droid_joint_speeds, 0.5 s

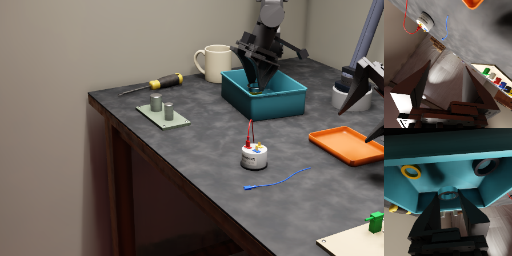R joints 56 -14 131 49 110 53, 216 -117 59, 42 0 -91, 0 100 0, 44. L joints -30 -54 152 30 57 8, 281 315 116, 84 -14 -52, -12 89 -44, 75. Camera 1082 1132 569, -44 -81 -39, -88 48 0

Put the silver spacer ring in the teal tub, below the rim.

[-0.05, 0.15, 0.20, -0.31, -0.05, -0.03, 0.55, 0.00, 0.00, 0.00, 0.00, 0.00, 0.00, 0.00]
